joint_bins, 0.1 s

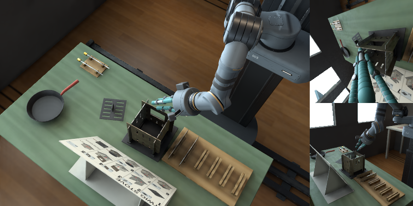R joints 61 -76 52 112 131 -57 54, 487 -252 965, 5 -69 -72, -54 59 -60, 22. Torso joints 865. Base. Camera 970 25 1960, -42 -25 -87, -57 82 3

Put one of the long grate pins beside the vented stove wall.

128 128 126 129 129 127 127 43 128 128 128 128
